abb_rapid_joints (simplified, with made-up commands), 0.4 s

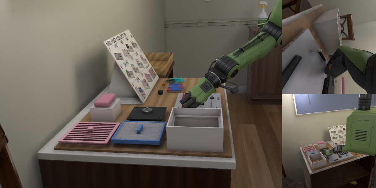R joints -20 30 98 -22 -22, 429 -380 819, 42 -56 -71, 84 54 6, 2, tips 16 34 124, 16 58 126, 7 44 67, -10 42 59. Torso joints 797. Base. Camera 1127 474 1238, -50 -81 -30, -84 54 -6
MoveAbsJ [-20.3,30.2,97.8,-21.9,-21.7], v10, fine, tool0;
g_MoveTo 1.6;
Set_thumb [16.1,34.4,123.7];
Set_index [16.2,57.9,125.7];
Set_middle [6.5,44.1,66.8];
Set_ring [-9.8,42.1,59.4];
Set_torso [797.0];
Set_base [0.0,0.0,0.0];

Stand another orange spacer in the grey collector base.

MoveAbsJ [-20.2,30.3,97.5,-21.7,-21.7], v10, fine, tool0;
g_MoveTo 5.5;
Set_thumb [16.0,31.0,123.6];
Set_index [15.9,61.3,125.8];
Set_ring [-9.8,42.1,59.5];
